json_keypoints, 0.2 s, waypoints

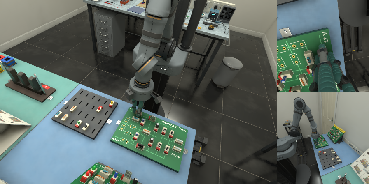R 413 68 839, 1 0 -100, -87 -50 -1, 19. Base. Camera 843 193 1466, -65 -20 -73, -39 92 9
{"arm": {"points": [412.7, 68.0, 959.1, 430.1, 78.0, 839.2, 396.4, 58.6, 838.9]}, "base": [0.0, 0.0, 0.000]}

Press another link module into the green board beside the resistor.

{"arm": {"points": [413.1, 68.4, 946.3, 421.9, 73.3, 826.4, 404.6, 63.3, 826.3]}, "base": [0.0, -0.1, 0.000]}
